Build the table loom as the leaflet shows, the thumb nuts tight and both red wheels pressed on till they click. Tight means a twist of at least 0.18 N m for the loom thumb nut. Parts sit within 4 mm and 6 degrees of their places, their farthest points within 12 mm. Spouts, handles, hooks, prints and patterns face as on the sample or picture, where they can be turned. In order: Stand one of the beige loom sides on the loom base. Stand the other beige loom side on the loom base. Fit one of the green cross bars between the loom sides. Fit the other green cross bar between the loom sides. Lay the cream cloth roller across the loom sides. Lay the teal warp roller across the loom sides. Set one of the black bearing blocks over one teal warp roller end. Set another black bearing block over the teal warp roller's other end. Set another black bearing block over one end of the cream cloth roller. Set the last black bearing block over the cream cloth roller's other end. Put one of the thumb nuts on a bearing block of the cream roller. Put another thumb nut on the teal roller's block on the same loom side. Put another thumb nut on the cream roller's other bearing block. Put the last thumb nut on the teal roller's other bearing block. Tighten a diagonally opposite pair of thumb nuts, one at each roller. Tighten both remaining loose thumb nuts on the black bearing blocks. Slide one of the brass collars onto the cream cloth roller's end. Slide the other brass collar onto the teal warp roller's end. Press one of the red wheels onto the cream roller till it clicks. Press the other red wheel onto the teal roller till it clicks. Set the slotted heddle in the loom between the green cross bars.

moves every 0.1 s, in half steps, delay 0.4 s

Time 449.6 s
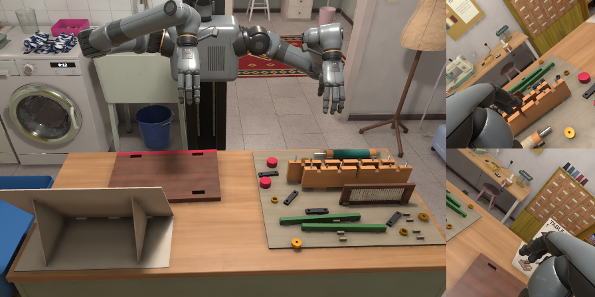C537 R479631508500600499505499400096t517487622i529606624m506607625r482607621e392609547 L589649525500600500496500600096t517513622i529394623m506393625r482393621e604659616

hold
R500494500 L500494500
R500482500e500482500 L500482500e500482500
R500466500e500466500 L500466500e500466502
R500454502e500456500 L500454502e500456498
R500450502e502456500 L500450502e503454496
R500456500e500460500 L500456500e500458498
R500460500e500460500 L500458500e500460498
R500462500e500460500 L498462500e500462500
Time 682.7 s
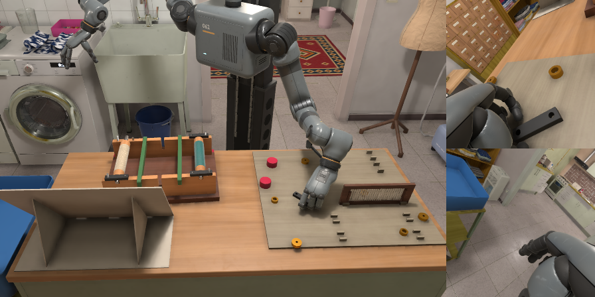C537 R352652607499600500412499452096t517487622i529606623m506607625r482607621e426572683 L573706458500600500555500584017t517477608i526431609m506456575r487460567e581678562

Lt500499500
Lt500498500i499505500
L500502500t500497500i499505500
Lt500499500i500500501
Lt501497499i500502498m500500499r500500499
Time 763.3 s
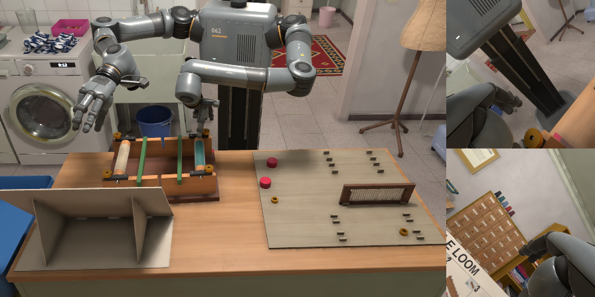C537 R421622439474580446495443418096t517487622i529606623m506607625r487541567e397607568 L486673520501600500479500402096t517513622i529394623m506393624r487460567e562623512

R476540536522548480500e516490481
R480536537524542484500e513492484
R485528536521538488500
R489522536520534492500
R491518535517528495500
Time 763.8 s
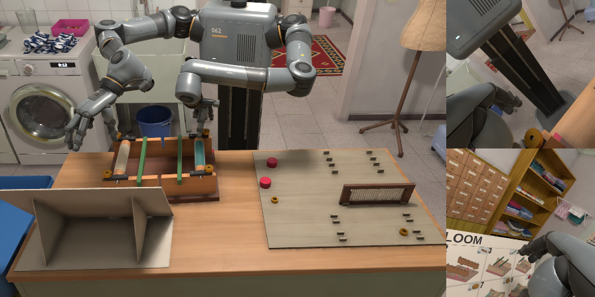C537 R419636444491595471433473431096t517487622i529606623m506607625r487541567e402607560 L485673520501600500479500402096t517513622i529394623m506393624r487460567e562623512

R494514529515524497500e508494491
R497510524513520497500e508492491
R498506520509514498500e505492495
R499506514506510499500
R498502508504506499500
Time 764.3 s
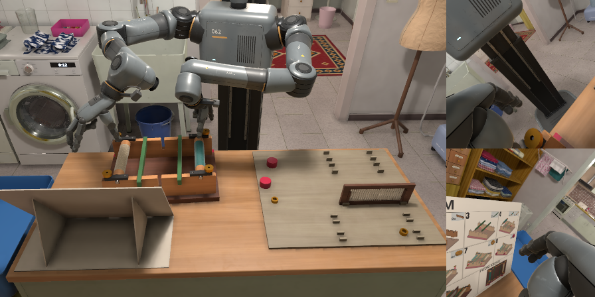C537 R415644455495599491412491453096t517487622i529606623m506607625r487541567e405606557 L486673520501600500479500402096t517513622i529394623m506393624r487460567e562623512

hold
hold
hold
hold
hold
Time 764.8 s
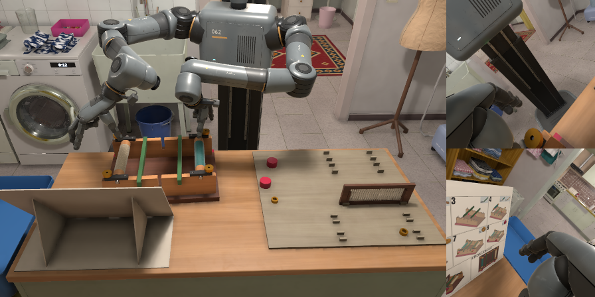C537 R415645459496600498407496463096t517487622i529606623m506607625r487541567e407605556 L486673520501600500479500402096t517513622i529394623m506393624r487460567e562623512

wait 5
R502508500t500504501i500497501m500496500 L502486498502490500500t500489502i500503501m500504500
R502522500t500509502i499491501m500491500 L502474498502480500500t500484502i499509501m500510500
R502550500500500502500t500511501i499489501m500488500 L505476497502470500500t500483501i499511501m500513500
R502574500t500512501i499488500m500488500 L505484497504462501500t500487500i499512500m500513500e537494499
R502580500t500512500i499489500m500488500 L505494497506460501500t500488500i499511500m500512500
R500572500t500512500i499488500m500488500 L505502497504466501500t500486500i499512500m500512500
R500554502t500512500i499488500m500488500 L504510499502476500500t500489500i499512500m500512500
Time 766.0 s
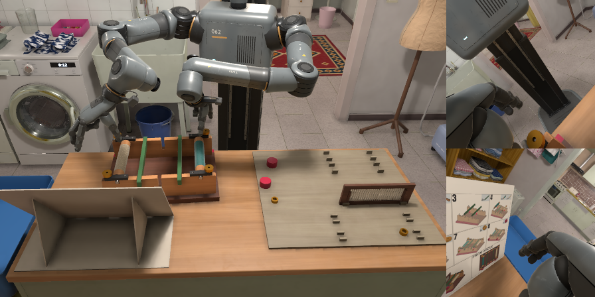C537 R415648459496600498407496462096t517491623i529602625m506603625r487541567e407606555 L486670520501600501486501401091t517505623i529398625m506397624r487460567e564623512

R500534502t500512500i499489500m500488500 L502512500502484500500i499512500m500512500
R500516500t500511500i499494500m500489500 L500508500i499506500m500510500
Ri500495500m500495500 Lt500498500i500505500m500505500
Rt500502500i500496500m500496500 Lt500502500i500501500m500500501
Rt500498500i500499500m500499500 L500500500t500497500i500503500m500501500r500500499
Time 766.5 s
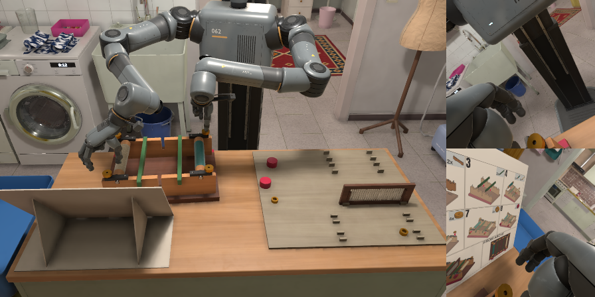C537 R415667459496600498407495462058t517509624i527583625m506584625r487541567e407614555 L487669519500600504518504402051t517484623i527417625m506416624r487460567e573623512

R500498502t500505499i500496499m500495499r500500499 Lt500499500r500501500
Rt500501500i500499500m500499500r500499500 Lt500497500m500503499r500501500
R500508500t500505499i500497499m500498499r500500499 L500508500t500499500i500501500m500501500r500500501
R503522496498500498500t500499500i500501500m500502500r500500501 L500522500
R505532497 L500530502
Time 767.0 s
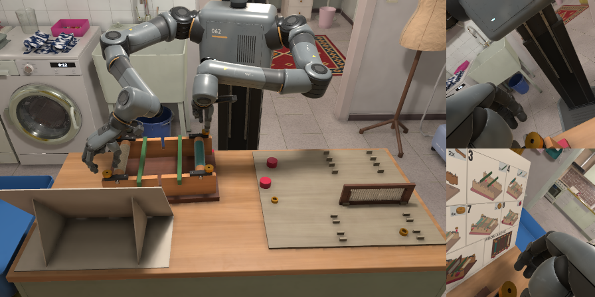C537 R415669459496600498407495463040t517518624i526575625m506574625r487541567e407615555 L487670519499600504521504402040t517481623i526425625m506425625r487460566e574624513

R502534498e505510495 L500530500
R500526500e502504498 L500522500
hold
Rr500500499
hold
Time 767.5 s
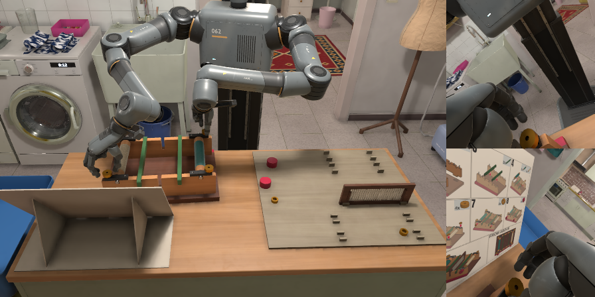C537 R416674458497600497407496463036t517521623i526574624m506573624r487541567e407617555 L487675519499600505521505402037t517480623i526426625m506426625r487460567e573626513

hold
R500496500
R502494500
R502494500
hold
hold
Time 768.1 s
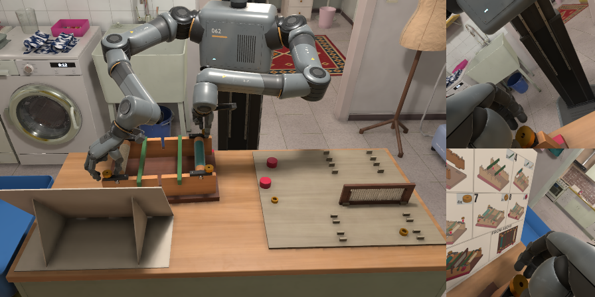C537 R416676458497600497407496463037t517520623i526574624m506574624r487541566e408617555 L487677519499600504521505402037t517480623i526426625m506426625r487460567e573627513

hold
R500500500500498498500t500501500 L502500500498498500500t500499500i500501500m500501500r500500499
R500500500500494498500t500505500i500499500m500499500r500500499 L502498500498494500500t500494499i500503499m500503499r500500498
R502496500500490500500t500502500r500500501 L502496500500490500500t500499500i500501500m500501500r500500499
R502494502500478500500t500502500r500499500 L500494502500478500500t500495499i500503499m500503499r500500499
R502496502500442500500t500506499i500497500m500497500r500500499 L500494502500442500500t500502501i500500501m500500501r500500501e557498510
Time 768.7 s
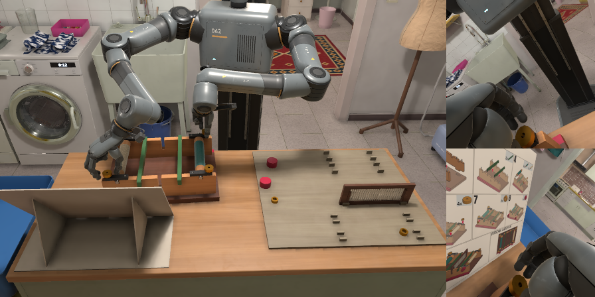C537 R416675458497600497407496462037t517520623i526574624m506574624r487541566e408617555 L487677519499600504521504402037t517480623i526426625m506426625r487460567e573627513

R499498504498406500500t499500500i500501500m500500501r500499500 L502496502500406500500
R501496506498392498500t500504500i500498500m500498500r500500499 L501498506500392502500
R501494504498394500500t500496500i500500501m500501500r500500501e463472560 L500498508500394502500t500501500
R500498502496408499500 L501500504500408502500
R498504502498422498500t500496500e488472520 L500504500500424502500
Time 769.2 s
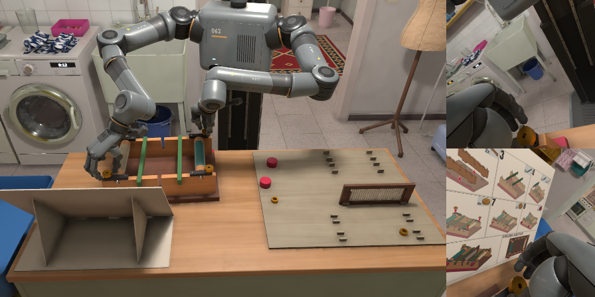C537 R416674458498600497425496434030t517525623i526572624m506572624r487540566e403615560 L487676519499600503552503415031t517477623i526429625m506429624r487460566e580627514

R497508504500430498500 L500508498500432502500
R498502500498446500500 L500504498502446502500
R500500500498474500500i500500499 L500500500500472502500
L502500502500492502500
hold
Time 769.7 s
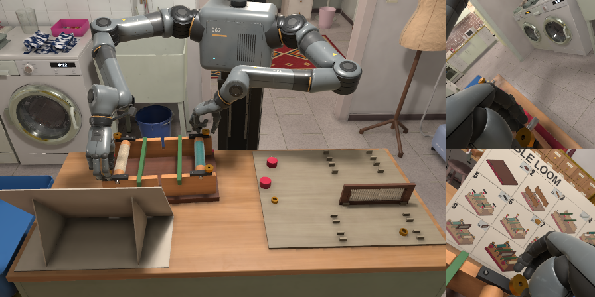C537 R416675460501600495503495400034t517522623i526572625m506572624r487540567e395609572 L487676520497600500599503485034t517478624i526428625m506428625r487460567e600625521

hold
hold
hold
L500502500
hold
hold
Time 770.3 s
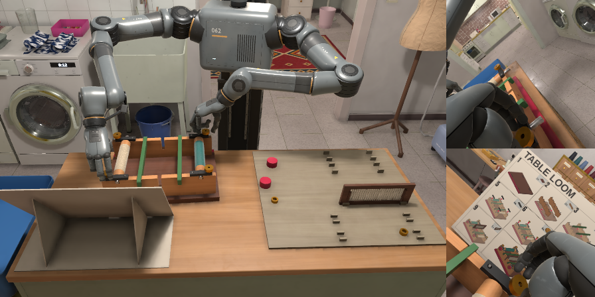C537 R416675460502600495521494402034t517521623i526572624m506572624r487540567e395608572 L487676520495600500600505504034t517478624i526428625m506428625r487460567e603629524

hold
R500500498t500504500i500496500m500496500 L500500500500502498500t500495500i499507500m500506500
R501502496500504500500 L500500500500506498500
R501500496500512500500m500496500 L500498502500512500500t500495500i499507500m500506500
R500500498500524500500t500503500i500496500m500496500 L500498502500524500500t500495500i500504499m500504499
R500500500500542500500t500498500m500496500 L500498500500552498500t500499499i500503499m500502499
R502500498500560500500i500496500m500496500 L500498500500578498500t500495499i500505499m500503499r500500499
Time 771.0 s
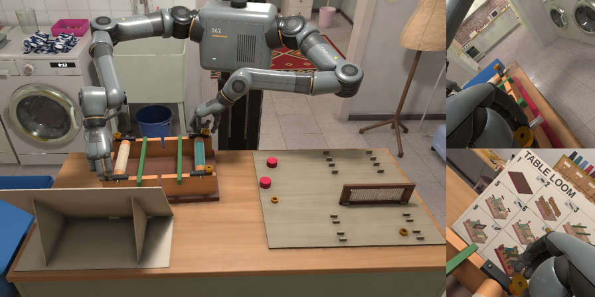C537 R416675459502600495520494402033t517522623i526571624m506572624r487540567e395608572 L487676520496600500600504503032t517478624i526429625m506429625r487460567e603628523

R503500496500570500500t500501500i500501500m500500499e507510483 L498498498500590500500t501491497i499506498m500505498r500500497
R501500496500572500500t501507499i500499500m500498499r500500498 L498498498502596500500t501489497i499507498
R502500498500572500500t501513498i500497499m500496498r500500497 L500498498502598500500t501488497r500500497
R500500498500574500500t501512498 L498498498502596500500m500505498r500500497
R498500498500574500500i500496499m500494499r500500497 L498498498500596500500r500500497
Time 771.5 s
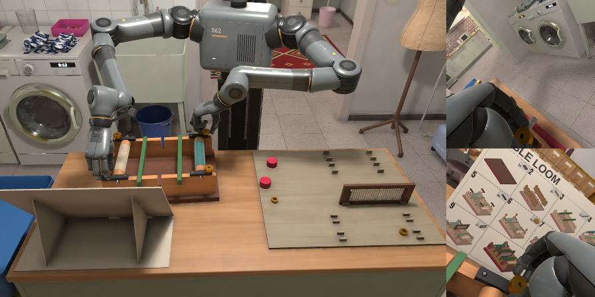C537 R416675459501600495489495401025t517524623i525565624m506566625r487540567e395610572 L487676520498600501594503465023t517474624i525435625m506435625r487460567e598623520

R498500498502570500500t501510497i500496499m500493498r500500497e539510449 L498500500500592498500r500500497
R500500498502546500500 L498500500500560498500
Rm500493498r500500497 Lr500500497
Rt500511498 L500498500498504500500
hold
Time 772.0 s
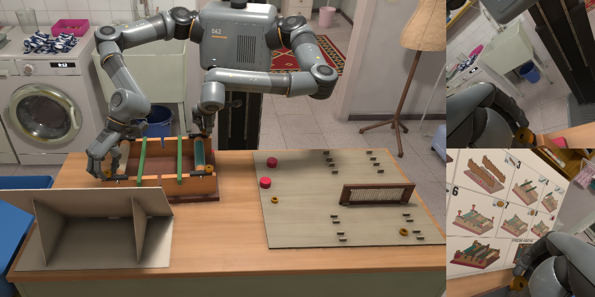C537 R416675458498600495428496431020t517528623i525563624m506566624r487540564e401614563 L487677519499600504530504405021t517473623i525436625m506436624r487460562e576626513

R500500500500500500500t500509499i500498500r500501497 Lt500489497r500499498
Rt500505499i500499500m500495499r500501498 Lt500491498i500505499m500504499r500499499
R500500500500498500500t500502499m500498499r500500499 L498500500500498500500t500497499i500502499m500501499
R502500500500496500500t500500499i500500499m500501500r500499502 L498500498500496500500t500501500i500499500m500499500r500501501
R502500502500490500500t500499500i500501500 L498496498500490500500t500502500i500499500m500499500
